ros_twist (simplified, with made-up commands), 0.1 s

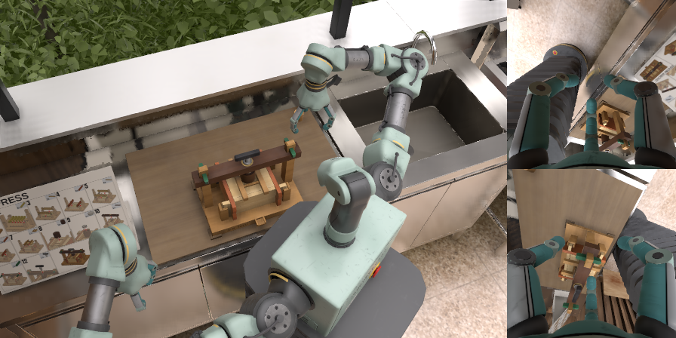R 329 -340 305, 0 1 -100, -74 67 0, 88, tips 0 -52 147, 45 26 146, -45 26 147. L 330 340 305, 0 -1 -100, 86 50 0, 44, tips 0 30 147, 26 -15 147, -26 -15 146. Base. Camera -120 463 1352, 36 -44 -82, -77 -64 0

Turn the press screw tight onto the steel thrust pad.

finished: true
